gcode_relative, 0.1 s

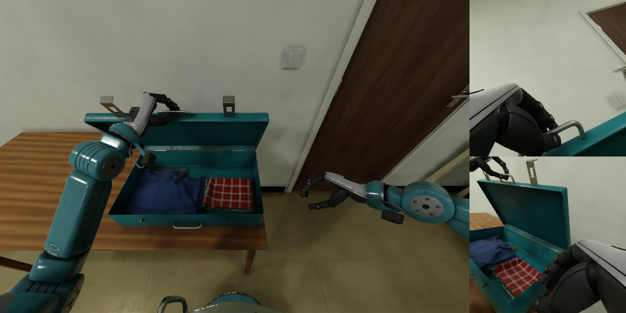R 370 -212 253, -6 59 -81, 93 34 17, 21, tips 15 29 125, 21 64 126, 4 64 125. L 552 173 428, 75 -46 -48, -54 0 -84, 0, tips 14 -38 124, 21 -51 124, 4 -48 123. Base. Head 0 46. Camera 127 0 677, 70 0 -72, 0 -100 0

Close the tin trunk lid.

T1 G91 G1 X0.0 Y0.0 Z0.0 A0.0 B0.0 C0.0 S21.0
